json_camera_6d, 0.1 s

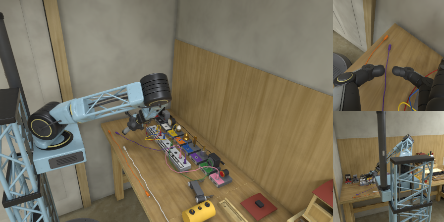R -272 119 1546, -55 34 76, 51 -58 63, 15, tips 0 -20 158, 30 124 157, 0 18 160, -30 125 157. Base. Camera 973, 5 -88 -47
{"arm": {"position": [-0.272, 0.119, 1.546], "rotation": [-0.659, -0.738, -0.147, 0.513, -0.584, 0.629], "gripper": 0.015, "thumb": [0.000, -0.020, 0.158], "index": [0.030, 0.124, 0.157], "middle": [0.000, 0.018, 0.160], "ring": [-0.030, 0.125, 0.157]}, "base": [0.000, 0.000, 0.000]}

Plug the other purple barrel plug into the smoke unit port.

{"arm": {"position": [-0.311, 0.110, 1.583], "rotation": [-0.587, -0.799, -0.127, 0.578, -0.524, 0.625], "gripper": 0.015, "thumb": [0.000, -0.021, 0.158], "index": [0.030, 0.124, 0.158], "middle": [0.000, 0.018, 0.160], "ring": [-0.030, 0.125, 0.157]}, "base": [0.000, 0.000, 0.000]}
